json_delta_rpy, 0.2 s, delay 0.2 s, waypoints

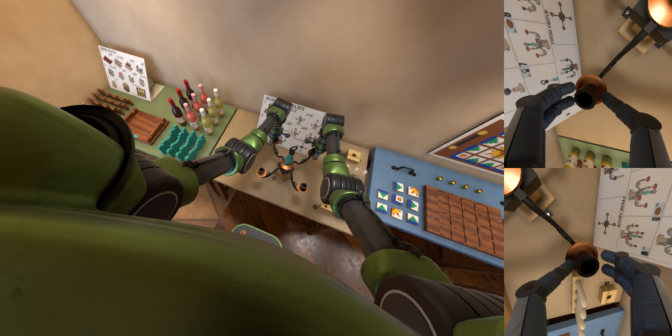R 674 -115 1010, 29 5 -95, 94 17 30, 38, tips 0 -27 146, 12 27 147, -12 27 147. L 669 115 1011, 29 -6 -95, -94 19 -30, 38, tips 0 28 145, 12 -27 147, -12 -27 146. Base. Camera 92 23 1827, 39 16 -91, 38 -92 0

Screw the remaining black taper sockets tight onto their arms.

{"right": {"position": {"x": 0.3, "y": -0.7, "z": 0.8}, "rotation": {"roll": 0.2, "pitch": 0.2, "yaw": 59.0}, "thumb": {"thumb_x": 0.0, "thumb_y": -0.2, "thumb_z": 0.0}, "index": {"index_x": 0.0, "index_y": -0.2, "index_z": 0.0}, "middle": {"middle_x": 0.0, "middle_y": -0.3, "middle_z": 0.0}}, "left": {"position": {"x": 1.1, "y": -1.7, "z": -0.1}, "rotation": {"roll": 0.2, "pitch": 0.2, "yaw": 58.9}, "thumb": {"thumb_x": 0.0, "thumb_y": 0.1, "thumb_z": 0.0}, "index": {"index_x": 0.0, "index_y": -0.1, "index_z": -0.1}, "middle": {"middle_x": 0.0, "middle_y": 0.6, "middle_z": -0.1}}, "base": {"forward": 0.4, "left": 0.0, "turn_left": 0.0}}
